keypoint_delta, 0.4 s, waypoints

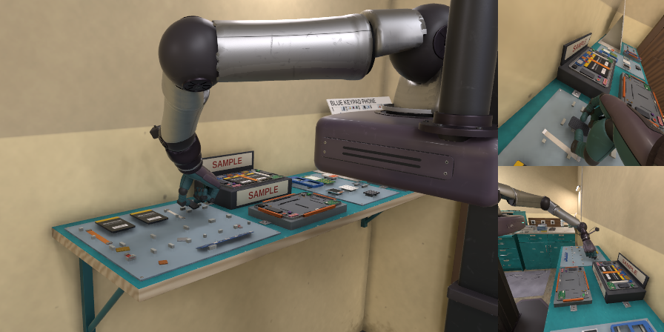R -134 338 1070, -24 96 14, 67 5 74, 7, tips 18 30 107, 18 61 108, 7 44 68, -9 40 60, -21 40 55. Base. Camera 355, 1 21 98, 100 -3 0

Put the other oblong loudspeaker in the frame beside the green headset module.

R500493500504501505495500495t500502498i501496498m500500497r500501498l500501498 B500500500
